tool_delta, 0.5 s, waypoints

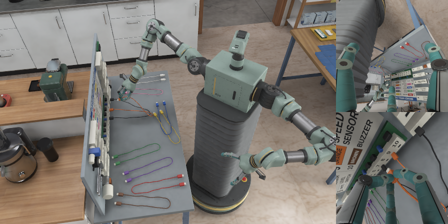R -362 1305 1313, -60 76 -26, 72 65 24, 5, tips 0 -4 140, 14 3 144, -13 3 144. L 285 1205 711, -41 85 34, -23 27 -94, 142, tips 0 82 147, 71 -41 147, -71 -41 147. Base. Camera 1491, -3 74 67, 100 4 0

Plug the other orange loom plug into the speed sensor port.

R611498527522521514511t500508495i466490475m535490473 L500500500500500500500 B500500500
